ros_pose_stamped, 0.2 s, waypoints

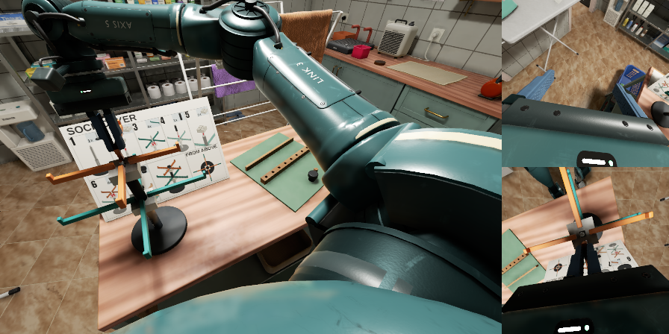R 526 -87 297, -24 9 -97, 37 93 0, 8. L 375 445 327, 76 14 -63, 18 -98 0, 110. Base. Head -43 44. Camera 89 -57 553, 53 -50 -69, -69 -73 0
right_pose: {position: {x: 0.5262, y: -0.0872, z: 0.2974}, orientation: {x: -0.189, y: -0.974, z: -0.023, w: 0.127}}
right_gripper: {position: 0.0081}
left_pose: {position: {x: 0.3748, y: 0.4446, z: 0.3273}, orientation: {x: -0.901, y: -0.079, z: -0.426, w: 0.040}}
left_gripper: {position: 0.1100}
base: {forward: 0.0000, left: 0.0000, turn_left: 0.000}
head: {pan: -0.759, tilt: 0.760}

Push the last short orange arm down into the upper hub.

right_pose: {position: {x: 0.5262, y: -0.0871, z: 0.2874}, orientation: {x: -0.172, y: -0.977, z: -0.021, w: 0.127}}
right_gripper: {position: 0.0000}
left_pose: {position: {x: 0.3749, y: 0.4445, z: 0.3273}, orientation: {x: -0.901, y: -0.079, z: -0.426, w: 0.040}}
base: {forward: 0.0001, left: 0.0000, turn_left: 0.000}
